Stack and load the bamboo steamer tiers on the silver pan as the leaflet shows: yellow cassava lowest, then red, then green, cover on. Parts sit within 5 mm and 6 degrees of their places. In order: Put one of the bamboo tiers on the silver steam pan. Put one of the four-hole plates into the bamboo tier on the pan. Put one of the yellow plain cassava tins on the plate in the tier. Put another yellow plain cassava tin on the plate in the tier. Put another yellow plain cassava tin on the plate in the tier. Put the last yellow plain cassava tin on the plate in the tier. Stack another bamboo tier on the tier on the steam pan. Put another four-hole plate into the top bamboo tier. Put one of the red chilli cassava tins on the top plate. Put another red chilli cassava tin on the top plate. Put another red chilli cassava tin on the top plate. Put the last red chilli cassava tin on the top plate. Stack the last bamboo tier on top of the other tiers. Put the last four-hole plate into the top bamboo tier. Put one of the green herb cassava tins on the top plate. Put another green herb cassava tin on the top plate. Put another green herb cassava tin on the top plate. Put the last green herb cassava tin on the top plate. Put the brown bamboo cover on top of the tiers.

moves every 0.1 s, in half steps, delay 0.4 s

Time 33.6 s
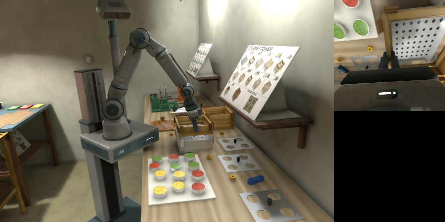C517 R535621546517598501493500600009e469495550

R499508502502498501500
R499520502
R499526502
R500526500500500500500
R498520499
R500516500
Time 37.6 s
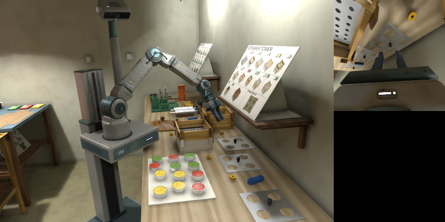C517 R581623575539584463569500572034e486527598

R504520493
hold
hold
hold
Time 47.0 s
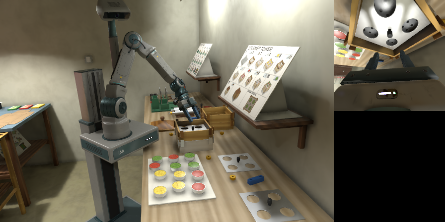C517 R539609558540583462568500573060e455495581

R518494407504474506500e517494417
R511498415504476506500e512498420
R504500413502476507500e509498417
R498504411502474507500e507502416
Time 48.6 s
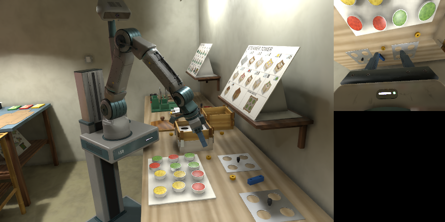C517 R532612480534594501497500600060e457497512

R427562446497480508500
R442566460498484506500
R460562474
R480548485499496502500
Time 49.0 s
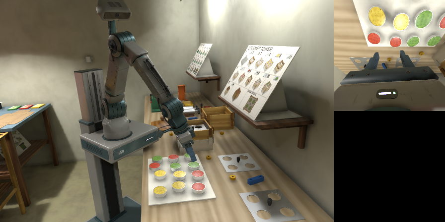C517 R516621465529596506478501598060e452502499

R493528496
hold
hold
hold
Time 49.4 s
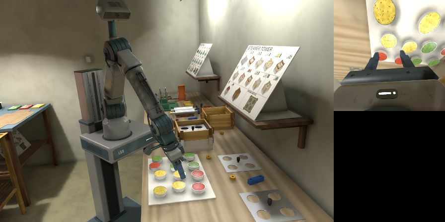C517 R505634458525597508469500595060e451508489

hold
R499512502500500500516
R497524501
R499538502
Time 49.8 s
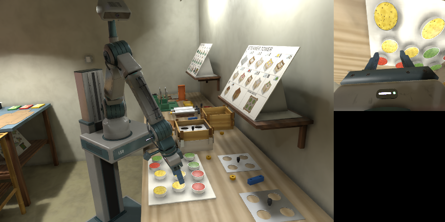C517 R505636458524597508468500595060e451509488

R499544502
R499538502
R500526500
R500512500
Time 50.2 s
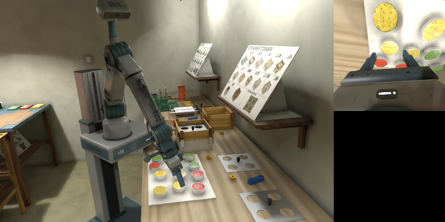C517 R504641458524597508468500595076e452511486

hold
hold
R500500500500500500460
R500500500500500500460
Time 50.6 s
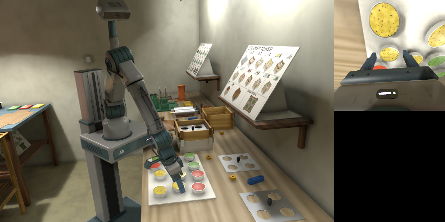C517 R504647458524597508468500595076e454515483

R500500500500500500460
R500500500500500500490
R500496500500500500490
R500484500500500500490
R501470503
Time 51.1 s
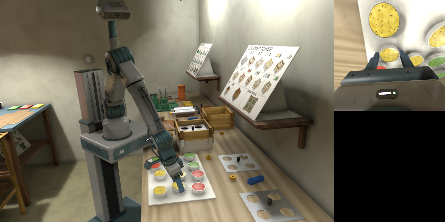C517 R504647458524597508468500595055e454515483

R511448516500498500500
R526432536502494501500
R542428558500492500500
R551436574500490500500
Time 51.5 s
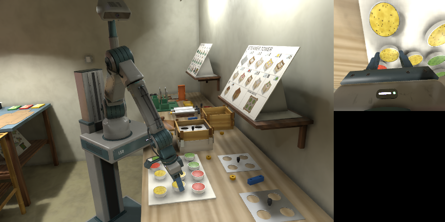C517 R505644458525597508468500595055e453513484

R556444584500490500500
R556450590502490501500
R555454594502490501500
R552458596501488498500
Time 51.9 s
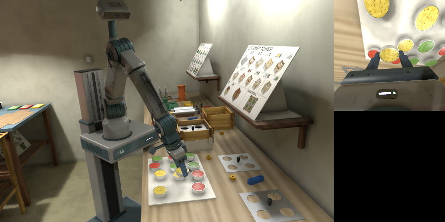C517 R512630468524597509464501593055e454504496

R549462599501488498500e516478560
R546464602500488500500e516480558
R546466604500488500500e513484555
R541468604500488500500
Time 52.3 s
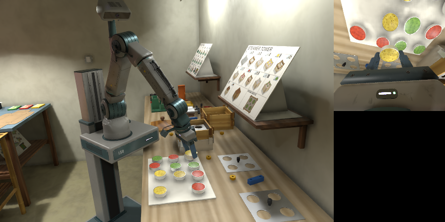C517 R524621487523597511457500590055e457499508

R536470607502488501500
R533472610502488501500
R530476611500486500500
R526478612500486500500
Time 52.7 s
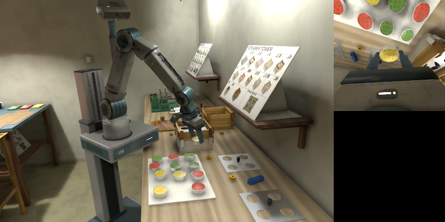C517 R533614508523597513450501586055e460495520

R521480613501488498500
R519482614501488498500
R514486616500488500500
R509490617500488500500
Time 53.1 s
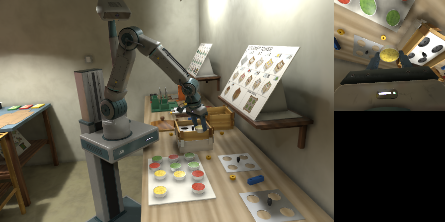C517 R539609530521597515442500581055e462493529

R506496616502488501500
R502502614502488501500
R501516612500488500500
R497530602500490500500
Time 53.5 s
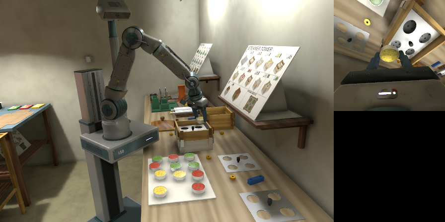C517 R543606554520597516435501576055e464493537

R496548568500494500500
R498560531
R499554508
R499536502
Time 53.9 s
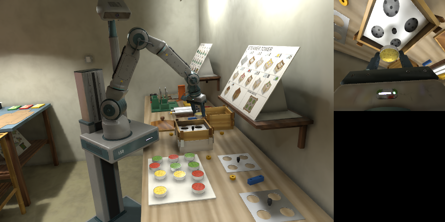C517 R543609576518597518429500571055e469495544

R500516500501498498500
R499506497
R501500498500500500500
hold
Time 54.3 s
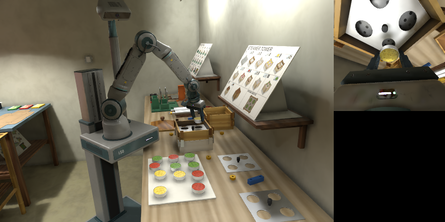C517 R543619581518597518429500570055e476499546

hold
hold
hold
R500512500
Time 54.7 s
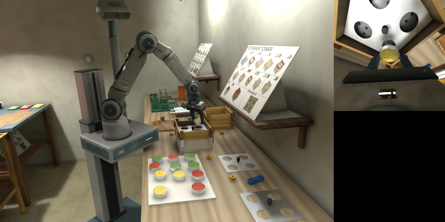C517 R543620581518597518428500570055e477499546

R500524500
R500534500
R500534500
R500528500
R498520499
hold
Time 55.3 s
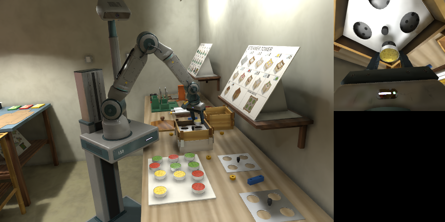C517 R543623581518597518428500570055e479501546

hold
R501500498
hold
hold
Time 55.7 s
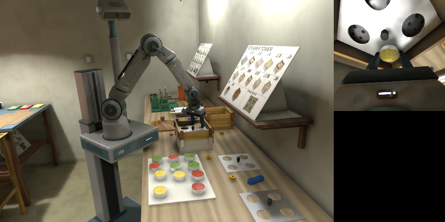C517 R543628581518597518428500570055e482503546

hold
R500500500500500500510
R500500500500500500507
hold
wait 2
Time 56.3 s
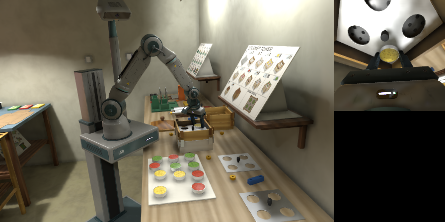C517 R543628581518597518428500570057e482503546

hold
R500484500
R500466500
R498444499
R497432495
R496428467500504500500
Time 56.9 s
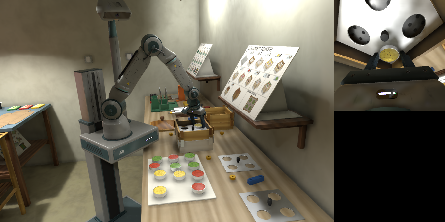C517 R543627581518597518428500570062e482502546

R495434433500506500500
R490452404500510500500
R487472392500510500500
R483488387500512500500
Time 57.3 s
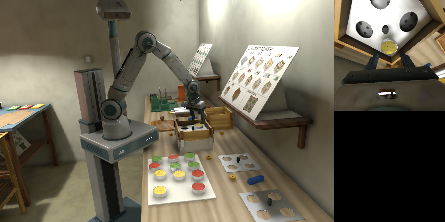C517 R543615578519597518429500570062e473497544

R479494386500512500500
R475498384500512500500
R473502386500512500500
R470506389499512502500
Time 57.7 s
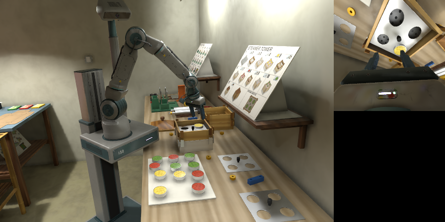C517 R540608558520596517434501575062e463493537

R467510390499512502500
R465512389500512500500
R461514390500512500500
R456514392500512500500e485502474
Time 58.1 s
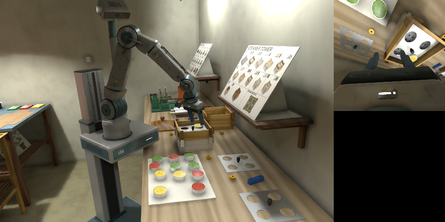C517 R534608534521596515441500581062e457491530

R455516394498512499500e488504473
R453518396498512499500
R448522396499512502500
R445522399499512502500
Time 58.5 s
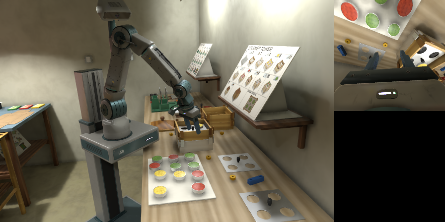C517 R526610512522596514448500585062e454492523

R444524401500512500500
R442526403500512500500
R439530406500512500500
R437532410498512499500
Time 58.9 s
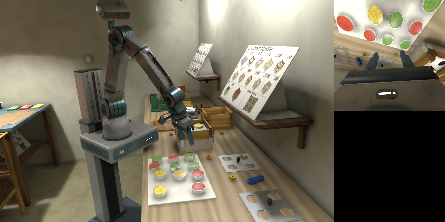C517 R516615492523597512455500589062e451493515

R435534411498512499500
R432540412500510500500
R435544417500510500500
R442548428500510500500
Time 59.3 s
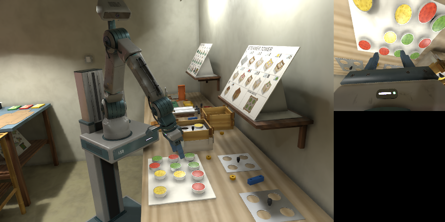C517 R503621472524596510463500593062e447497505

R451550444497508501500
R468546464
R482534484500502500500
R494518494
